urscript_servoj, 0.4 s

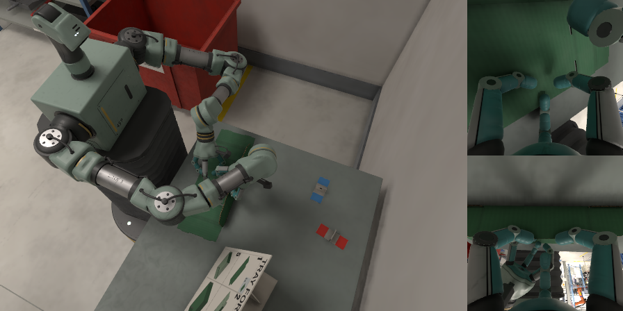R joints 84 12 -83 65 -129 139 -57, 490 -64 908, -45 0 -89, -44 -87 22, 38, tips 0 -28 130, 22 13 129, -25 14 132. L joints 68 26 -81 125 -145 83 0, 398 -50 861, 17 -52 -84, 24 -80 55, 29, tips 0 23 133, 19 -12 133, -18 -11 132. Torso joints 319. Base. Camera 685 -466 1867, -20 46 -87, 94 33 -4
servoj([1.4705, 0.2178, -1.4505, 1.1362, -2.2433, 2.4255, -0.9974]) # right
rq_move(186) # right
set_thumb([0.000, -0.028, 0.130]) # right
set_index([0.022, 0.013, 0.129]) # right
set_middle([-0.025, 0.014, 0.132]) # right
servoj([1.1810, 0.4481, -1.4128, 2.1814, -2.5250, 1.4518, -0.0011]) # left
rq_move(203) # left
set_thumb([0.000, 0.023, 0.133]) # left
set_index([0.019, -0.012, 0.133]) # left
set_middle([-0.018, -0.011, 0.132]) # left
set_torso([0.319])
set_base([0.000, 0.000, 0.0000])

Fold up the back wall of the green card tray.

servoj([1.3463, 0.3564, -1.2809, 1.4845, -2.4041, 2.2579, -0.7463]) # right
rq_move(176) # right
set_thumb([0.000, -0.030, 0.133]) # right
set_index([0.026, 0.015, 0.132]) # right
set_middle([-0.026, 0.015, 0.132]) # right
servoj([1.1535, 0.4498, -1.4247, 2.1618, -2.5403, 1.4301, -0.0075]) # left
rq_move(171) # left
set_index([0.027, -0.023, 0.138]) # left
set_middle([-0.026, -0.024, 0.140]) # left
set_base([0.000, 0.000, 0.0002])
